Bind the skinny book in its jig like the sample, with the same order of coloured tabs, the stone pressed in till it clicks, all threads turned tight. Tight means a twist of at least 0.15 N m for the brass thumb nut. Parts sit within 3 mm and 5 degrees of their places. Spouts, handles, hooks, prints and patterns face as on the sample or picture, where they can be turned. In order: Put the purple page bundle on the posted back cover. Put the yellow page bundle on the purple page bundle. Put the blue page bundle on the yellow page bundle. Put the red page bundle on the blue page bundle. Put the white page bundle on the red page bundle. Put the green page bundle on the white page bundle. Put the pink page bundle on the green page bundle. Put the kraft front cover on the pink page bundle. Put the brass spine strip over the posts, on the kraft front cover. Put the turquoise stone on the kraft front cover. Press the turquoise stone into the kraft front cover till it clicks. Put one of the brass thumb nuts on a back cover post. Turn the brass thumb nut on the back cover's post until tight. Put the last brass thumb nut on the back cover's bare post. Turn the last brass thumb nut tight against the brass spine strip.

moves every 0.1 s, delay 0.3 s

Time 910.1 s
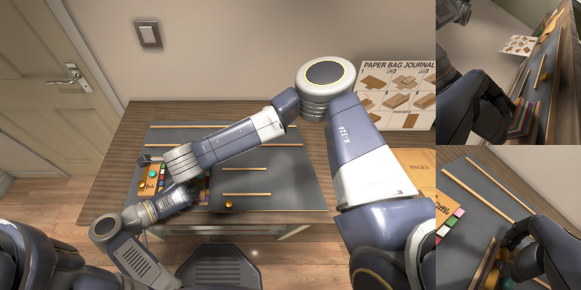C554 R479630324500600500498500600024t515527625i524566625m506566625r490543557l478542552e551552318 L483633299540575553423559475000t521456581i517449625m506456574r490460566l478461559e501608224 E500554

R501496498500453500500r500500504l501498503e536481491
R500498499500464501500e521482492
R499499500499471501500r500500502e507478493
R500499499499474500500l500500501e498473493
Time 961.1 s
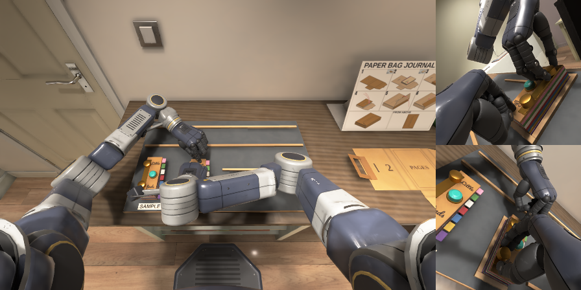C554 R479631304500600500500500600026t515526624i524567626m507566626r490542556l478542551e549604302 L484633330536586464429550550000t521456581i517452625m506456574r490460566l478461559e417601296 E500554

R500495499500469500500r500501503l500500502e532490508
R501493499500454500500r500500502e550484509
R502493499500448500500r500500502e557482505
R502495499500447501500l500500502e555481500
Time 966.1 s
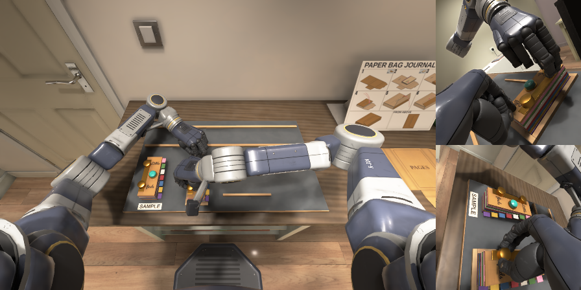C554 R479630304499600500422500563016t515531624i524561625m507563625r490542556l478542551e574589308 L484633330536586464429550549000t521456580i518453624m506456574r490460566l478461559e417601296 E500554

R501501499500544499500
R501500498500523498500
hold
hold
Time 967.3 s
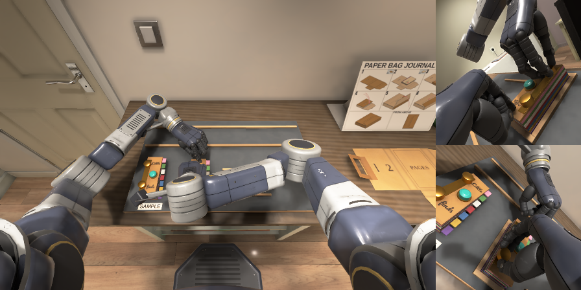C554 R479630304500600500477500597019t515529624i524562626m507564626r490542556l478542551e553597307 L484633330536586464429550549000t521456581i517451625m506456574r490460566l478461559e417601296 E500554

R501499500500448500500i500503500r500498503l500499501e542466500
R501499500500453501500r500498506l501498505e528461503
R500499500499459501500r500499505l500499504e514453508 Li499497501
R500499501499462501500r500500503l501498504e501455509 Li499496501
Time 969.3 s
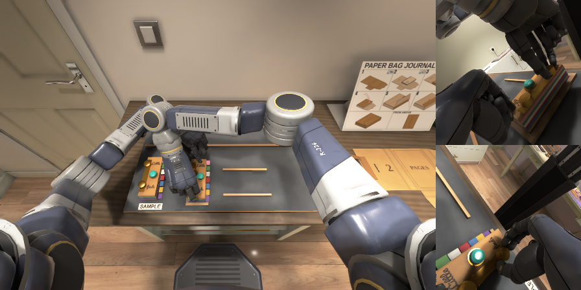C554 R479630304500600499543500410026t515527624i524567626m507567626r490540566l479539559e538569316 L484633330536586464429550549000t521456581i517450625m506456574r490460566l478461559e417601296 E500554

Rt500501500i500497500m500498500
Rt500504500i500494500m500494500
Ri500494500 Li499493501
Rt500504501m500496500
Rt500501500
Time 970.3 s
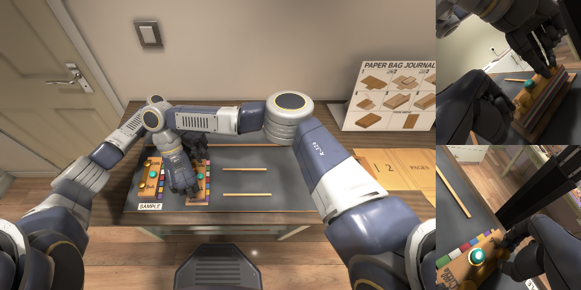C554 R479630304500600500542500409018t515530624i524562625m506562625r490540565l479539559e538568316 L484633330536586464429550549000t521456581i517450625m506456574r490460566l478461559e417601296 E500554

R502500500500553501500l500500498
R502500499500553501500r500500497l500500498e554508496
R502500499500553501500
R502500499500553500500t503510497r500501497l500501498e549499491
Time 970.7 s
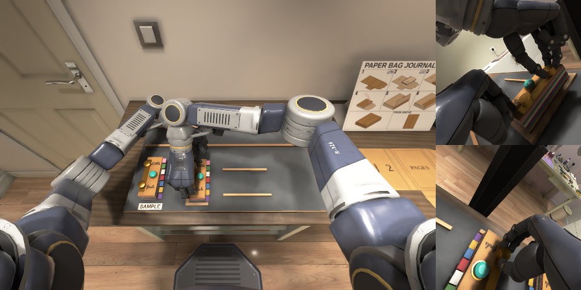C554 R479630304500600501478501402016t514531624i524562625m506561625r490540561l479540556e555573317 L484633330536586464429550549000t521456581i517450625m506456574r490460566l478461559e417601296 E500554

R502500499500553500500e543490491
R501499499500546501500r500501498l500501498e530476495
R502500499500537501500
R502500499500532501500r500501498l500501498e509473499
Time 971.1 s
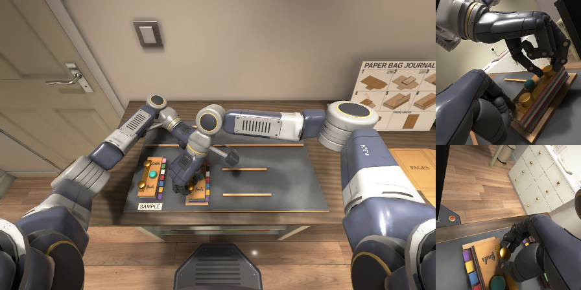C554 R479630304501600501421501439016t514531624i524562625m506561625r490541559l479540553e571573314 L484633330536586464429550549000t521456581i517450625m506456574r490460566l478461559e417601296 E500554

R501500499500531500500e500467502
R502500499500530500500
R502500498500529500500
R501500498500529500500
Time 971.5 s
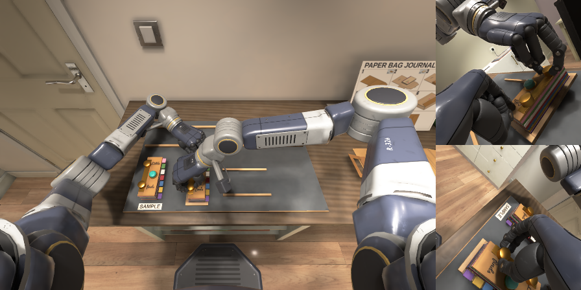C554 R479630304500600500400500491016t515531624i524562625m506561625r490542557l478541551e580563313 L484633330536586464429550549000t521456581i517450625m506456574r490460566l478461559e417601296 E500554

R501500498500534500500 Li499493501
R501500498500542500500e481532504
R501500499500549500500
R501500499500552500500e452531505
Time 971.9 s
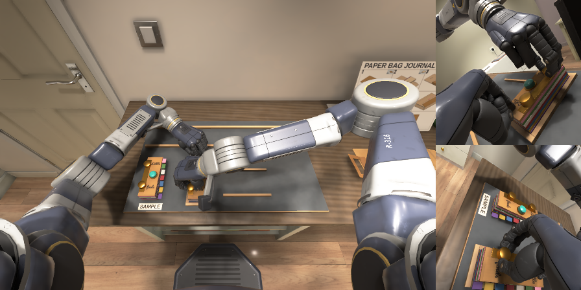C554 R479631304500600500406500534016t515531624i524562625m506561625r490542556l478542551e579560313 L484633330536586464429550549000t521456581i517450625m506456574r490460566l478461559e417601296 E500554

R501500499500553499500
R500500499501554499500e439524499
R501500499501544499500
R501500498500523499500
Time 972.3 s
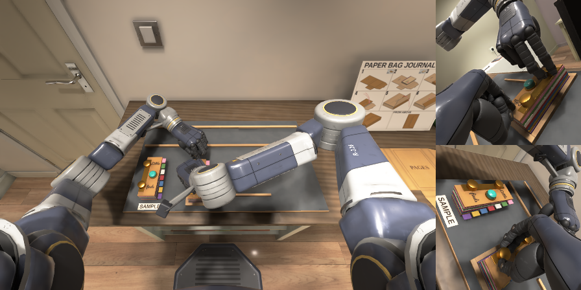C554 R479630304499600500452500588016t515531624i524562625m506561625r490542556l478542551e566573315 L484633330536586464429550549000t521456581i517450625m506456574r490460566l478461559e417601296 E500554

R502500499
R502500499500501499500 Li499494501
hold
hold
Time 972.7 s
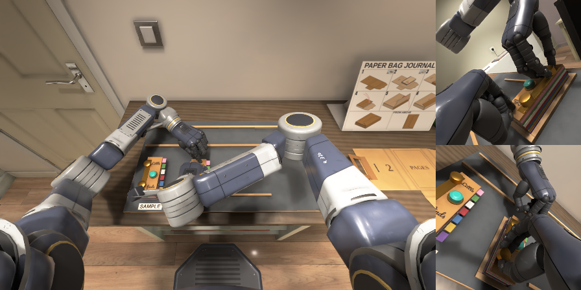C554 R479630304499600500500500600016t514530624i524561625m506561625r490542556l478542551e548581314 L484633330536586464429550549000t521456581i517449625m506456574r490460566l478461559e417601296 E500554

hold
hold
R502500499
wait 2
Rt502509498i498494499m500497499r499501500
Rt501503499i499498499m500499499r500501500
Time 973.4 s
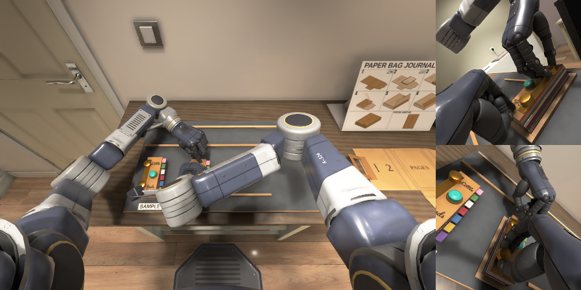C554 R479631304500600500500500600016t515530624i524561625m506561625r490542556l478542551e548581314 L484633330536586464429550549000t521456581i517450625m506456574r490460566l478461559e417601296 E500554

Rt500499500i500501500m500501500r500499500
Rt500498500i501502500m500502500r500499500
Rt500497500i500503500m500503500 Li499494501
Rt500497500i500503500m500503500
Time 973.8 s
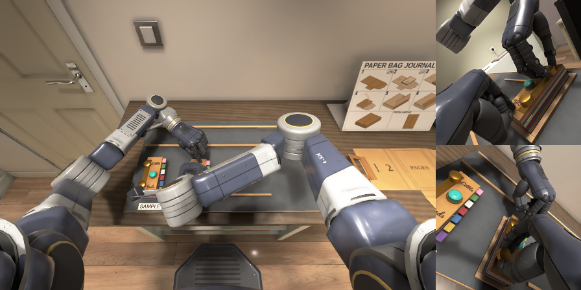C554 R479631304500600500500500600017t515530624i524562626m506561625r490543556l478542551e548582314 L484633330536586464429550549000t521456581i517450625m506456574r490460566l478461559e417601296 E500554

Rt500498500i500503500m500504500r500500501l500500501
Rr500500503l500499504
R501499499500498500500m500502500r500499503l501497504
R501497500500480500500m500501500r500499507l500499504e521487505
R501495500500459500500r500499505l500500502
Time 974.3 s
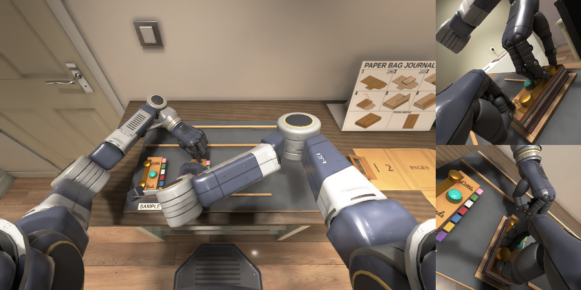C554 R479631304500600500500500600024t515526624i524566626m506565625r490542556l478542551e548582314 L484633330536586464429550549000t521456581i517450625m506456574r490460566l478461559e417601296 E500554

R502494499500449500500i499501500r500500504l500500502e557474503
R502495498500447500500r500500502e559473498 Li499495501
R502497499500449501500r500500502l500500502e551472493
R501498499499452501500r500500502
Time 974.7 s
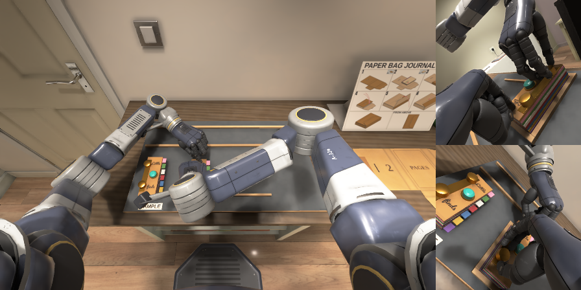C554 R480630304500600500471500596026t515526624i525567626m506567625r490540563l478540556e557577316 L484633330536586464429550549000t521456581i517449625m506456574r490460566l478461559e417601296 E500554

R501499499499458501500l501500502e523463495
R500498500500465501500
R500498501500470501500
R500499501500472501500
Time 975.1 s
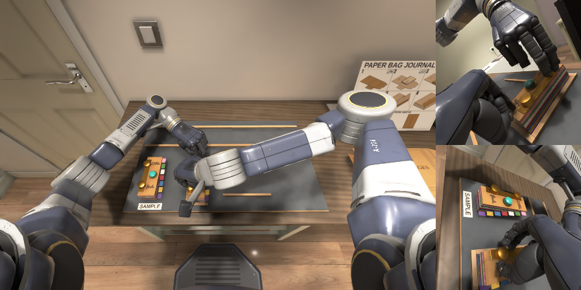C554 R480629304501600500413501549027t515526624i524568626m506567625r490540565l478540558e577565314 L484633330536586464429550549000t521456581i517450625m506456574r490460566l478461559e417601296 E500554

R501500501500471501500e499499500
R501500500500470500500 Li499494501e501499502
R500500498500469500500e497525502
R500499497500465500500
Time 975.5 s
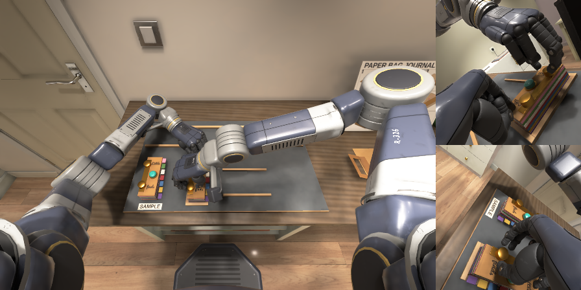C554 R480629304501600500400501504027t515526624i524568626m506567625r490540566l479540559e579553313 L484633330536586464429550549000t521456581i517450625m506456574r490460566l478461559e417601296 E500554

R500498499500456500500e480527505
R501500499500449500500
R500500499500447500500e455512508
R500501499500447500500e449503507
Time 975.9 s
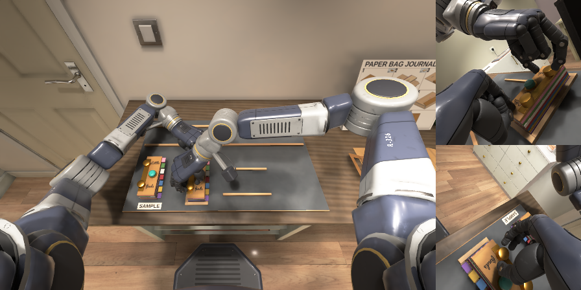C554 R480627304501600501413501450027t515526624i524568626m506567625r490540566l479540559e574564315 L484632330536586464429550549000t521456581i517450625m506456574r490460566l478461559e416600296 E500554

R500502499500446500500
R501504499501446500500e447497500
R502505499501447500500e448493497
R501503500501457499500e458492495
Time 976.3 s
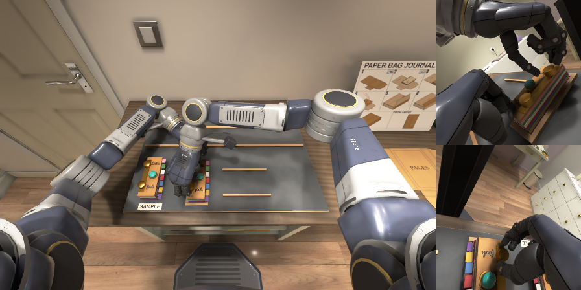C554 R479629304500600500464500407027t515526624i524568626m506567625r490540566l479540559e560568317 L484633330536586464429550549000t521456581i517450625m506456574r490460566l478461559e416601296 E500554

R501501500500478499500
R502500500500494500500
hold
hold
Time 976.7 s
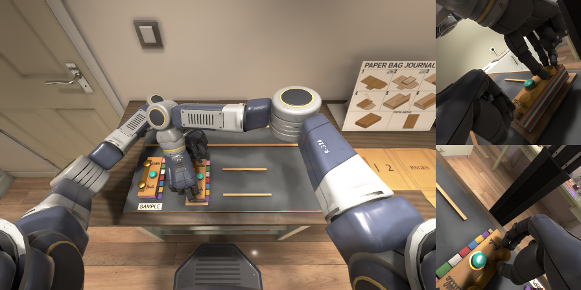C554 R479630304500600500537500407027t515526624i524568626m506567625r490540566l479540559e539566316 L484633330536586464429550549000t521456581i517449625m506456574r490460566l478461559e417601296 E500554

Rt500504500i500494499m500495500
Ri500494499 Li499495501
Ri500495500m500495500
Rt500503500i500497500m501500500
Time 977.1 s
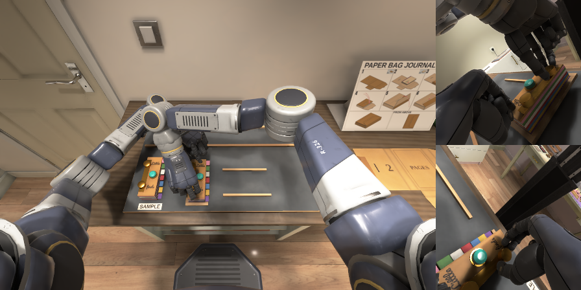C554 R480630304500600500542500409027t515526624i524568626m506567625r490540566l479540559e538566316 L484633330536586464429550549000t521456581i517450625m506456574r490460566l478461559e417601296 E500554

Rt500502500i500501500m500498499
Rt500506498i500499499m500496498r500500498l500500499
Rt501510498i499497499m499494498r500500497l500500497
Rt501509497
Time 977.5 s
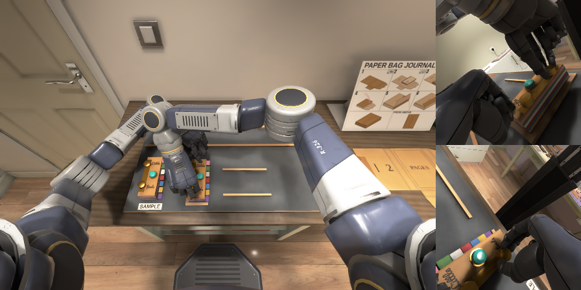C554 R480630304500600500542500409019t515529624i524562625m506564625r490540566l479540559e538566316 L484633330536586464429550549000t521456581i517450625m506456574r490460566l478461559e417601296 E500554

R501500499501510500500t500509498i499496499m500493498r500500497l501500498
R501500498501531500500t500509498r500500497l501501498
R501500498500547501500l501501498e542507505
R501500499500552501500i500497499r500500497l500500498
R501500500500553500500t500510497l500500498e553505498
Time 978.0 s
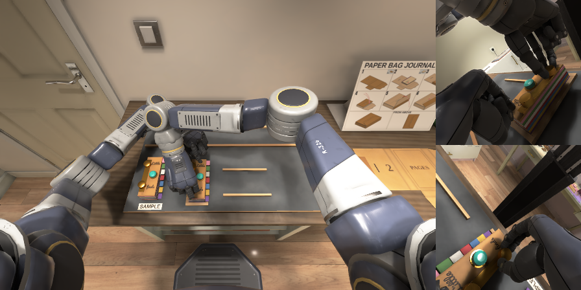C554 R480630304500600501531501405016t516531624i523561625m506563625r490540562l479540556e539566316 L484633330536586464429550549000t521456581i517450625m506456574r490460566l478461559e417601296 E500554

R501500500500553501500r500500497l500500498e552500495 Li499495501
R501500500500552501500
R501500500500551500500e542488492
R501500500500547500500m499492497r499501499l500501499
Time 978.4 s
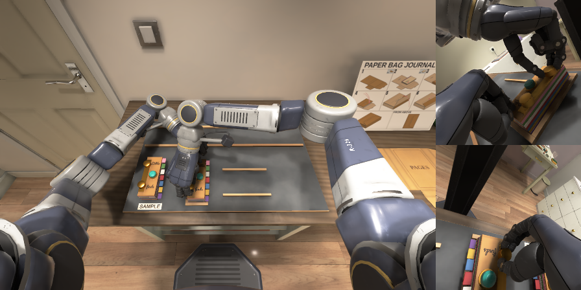C554 R479631304500600501447501415016t516531624i524561625m507563625r490540559l479540553e565568317 L484633330536586464429550549000t521456581i517450625m506456574r490460566l478461559e416601296 E500554

R501501501501538501500e516469497
R501501501501530501500
R501500501501527500500t499508498r500501499l500501499e496462500
R501501501500526499500e486456500
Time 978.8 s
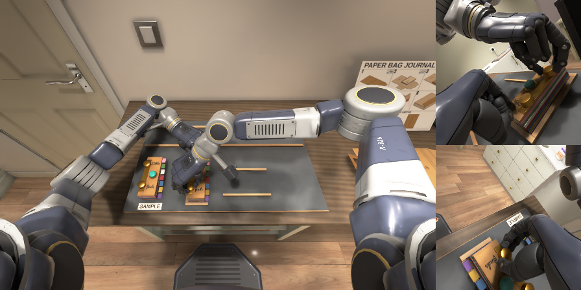C554 R479630304500600500405500468016t516531624i524561625m506563626r490541557l479541552e578560314 L484633330536586464429550549000t521456581i517450625m506456574r490460566l478461559e416601296 E500554

R502501501500524500500e483459499 L501503499
R502500501501521500500r500502499
R502501500501520499500
R502501501500521499500e504521503
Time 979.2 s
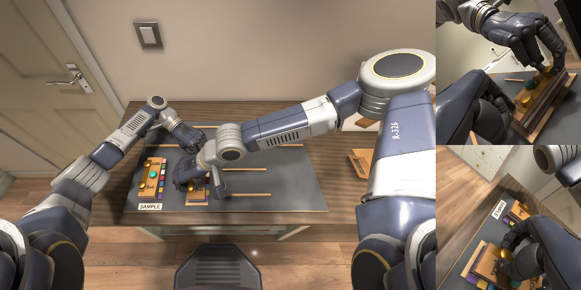C554 R479631304500600500400500506016t516531624i524561625m506563625r490542556l478542551e574543314 L484633330536586464429550549000t521456581i517450625m506456574r490460566l478461559e417601297 E500554

R502501501500527499500
R502501501501538499500e490537506
R502501501501547500500
R502500501501552500500e460533508
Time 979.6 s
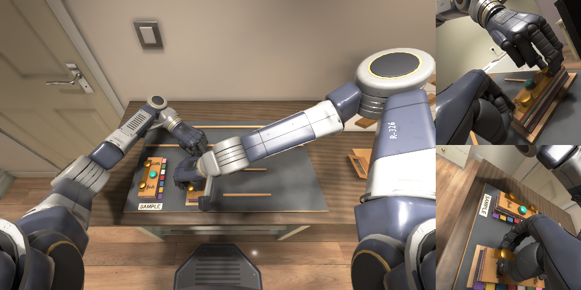C554 R479631304500600499408500538016t516531624i524561625m506563625r490543556l478542551e574551315 L484634330536586464429550549000t521456581i517449625m506456574r490460566l478461559e417601297 E500554

R502500501501554499500
R502501500501554499500e443526501
R503501500500547499500
R503500499500526499500t498509497 Li499496500
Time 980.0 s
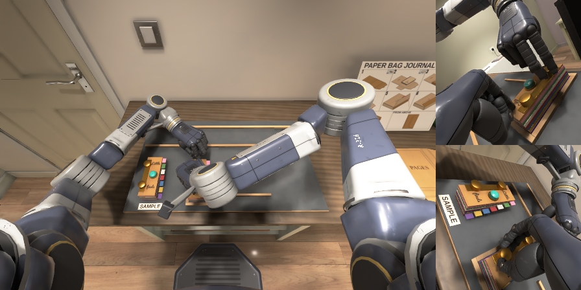C554 R479631304499600500458500591016t516531624i524561625m506562625r490543556l478542551e558566318 L484634330536586464429550549000t521456581i517449625m506456574r490460566l478461559e417601297 E500554

R504500499501508499500
Li499497500
hold
Li499497500
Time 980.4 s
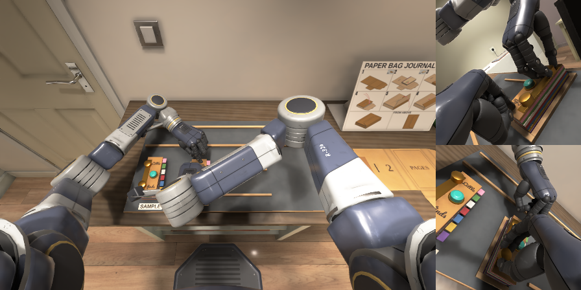C554 R479631304500600500500500600016t516531624i524560624m506562625r490543556l478542551e547572317 L485633330536586464429550549000t521456581i517449626m506456574r490460566l478461559e417601296 E500554

Rt498506499i500498500m500496499
Rt500501500i500499500m500499500
Rt500499500i500501500m500501500 Li499498500
Rt500498500i500502500m500503500
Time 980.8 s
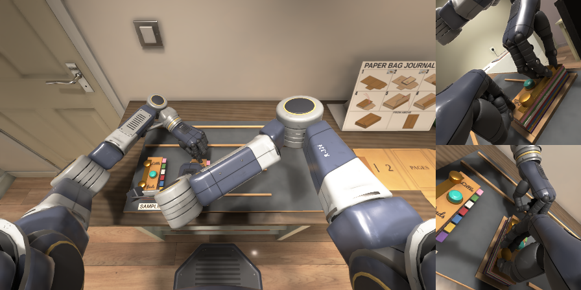C554 R479631304500600501500499600016t516530624i524561625m506562625r490543556l478542551e545572317 L484633330536586464429550549000t521456581i517449625m506456574r490460566l478461559e417601296 E500554

R502500499t500498500i500503500
hold
hold
hold
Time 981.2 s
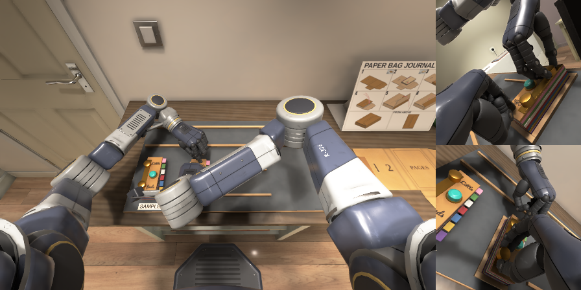C554 R479631304500600501500499600022t516528624i524564625m506565626r490543556l478542551e545572317 L484633330536586464429550549000t521456581i517450625m506456574r490460566l478461559e417601296 E500554

Ri500501500m500502500r500498502l500499502 Li499496501
Rt499499500i500502500r500499504l500499503
R501499500500492500500r500498507l501498506e508493502
R501497500500472500500l500499503 Li499497500
R501495500499455500500i500501500r500500504e550476504
R502494499499448500500r500500502l500500502e559471500
R502495498500447501500r500500502e555471494
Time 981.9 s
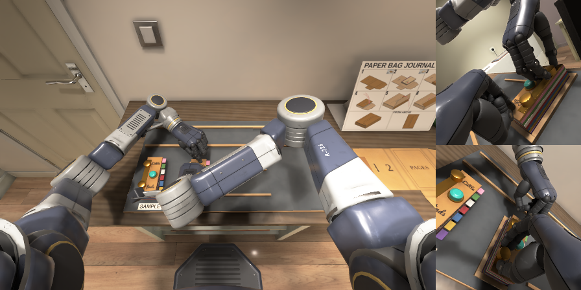C554 R480631304501600501490499599025t515527624i524566625m506567626r490541561l478540555e551568317 L484633330536586464429550549000t521456581i517449625m506456574r490460566l478461559e417601296 E500554

R501497498500449501500e546469491
R500498499500453501500r500499502l500500502
R500499500500463501500e513462493
R500499500500473501500 Li500497500
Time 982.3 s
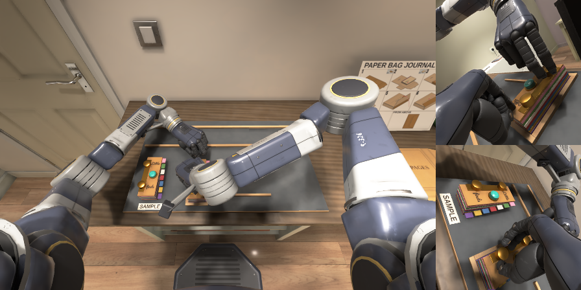C554 R479629304501600500431500572026t515527624i524567625m506567626r490541564l478540557e567559317 L484633330536586464429550549000t521456581i517450625m506456574r490460566l478461559e416601296 E500554

R500499500499477501500l501499501e491465495
R500499501500478500500e493478497
R499499502501478500500e506511501 Li499497500
R500500499500475500500 Li499497500
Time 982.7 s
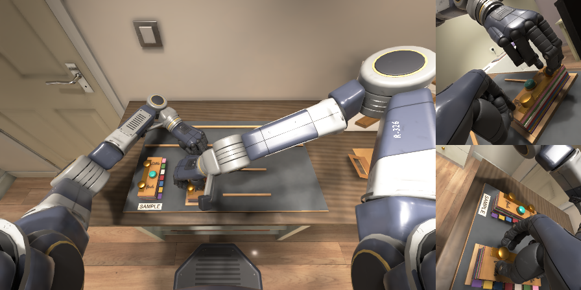C554 R480629304501600501403500523026t515527624i524567625m506567626r490540566l478540559e574544314 L484633330536586464429550549000t521456581i517450625m506456574r490460566l478461559e416601296 E500554

R501500498499473500500 Li499497500
R501499498500472501500
R500499498500467501500
R500500499500458500500e482531505
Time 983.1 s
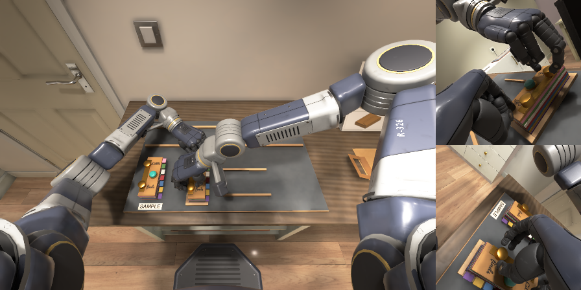C554 R479629305501600501401501489026t515527624i524567625m506567626r490540566l479539560e576546314 L484633330536586464429550549000t521456581i517450625m506456574r490460566l478461559e417601296 E500554

R500500499500450499500 Li499496500
R500500500501447500500e456514508
R500501499501446500500e449505507
R501503499501446500500
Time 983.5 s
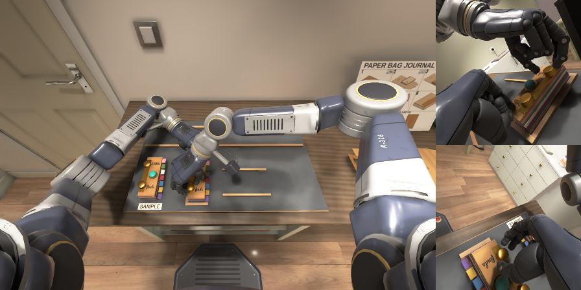C554 R479629304500600500418500443026t515527624i524567625m506567626r490540566l479539560e574563315 L484634330536586464429550549000t521456581i517450625m506456574r490460566l478461559e416601296 E500554

R501504499500447499500e444497500
R501504500501447499500e447494496 Li499496500
R501503500501457499500e460496494
R501502499500478499500
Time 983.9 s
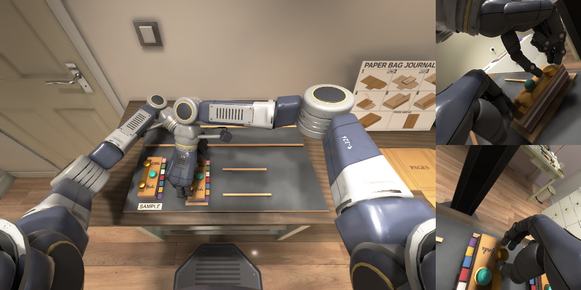C554 R479629304499600500484500401026t515527624i524567625m506567626r490540566l479539560e554566318 L484633330536586464429550549000t521456581i517450625m506456574r490460566l478461559e417601296 E500554

hold
R503500500501499500500
hold
hold
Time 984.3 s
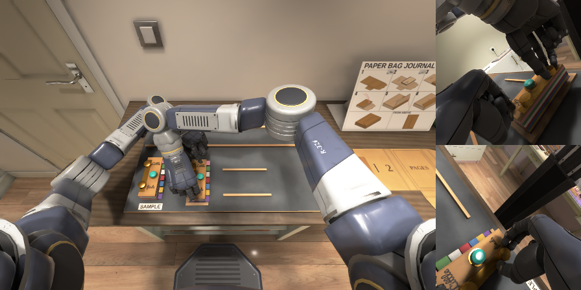C554 R479631304500600500542500409026t515527624i524567625m506567626r490540566l479539560e537565316 L484634330536586464429550549000t521456581i517449625m506456574r490460566l478461559e417601296 E500554

Rt500505500i499496500m500494500
hold
Ri500496500
R501499499t500501499i500501500m500499499
